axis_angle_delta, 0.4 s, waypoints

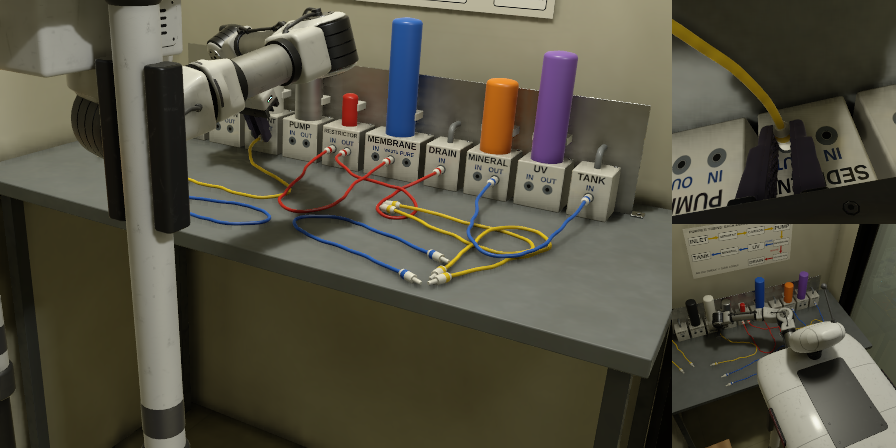R 866 239 48, 50 0 -87, -1 100 0, 12. Base. Camera -471 -717 479, 81 46 -36, 51 -86 4

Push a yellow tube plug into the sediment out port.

position: -0.2 0.0 0.1; rotation: -0.32 0.58 0.75 0.1; gripper: 2.5
base: 0.0 0.0 0.0
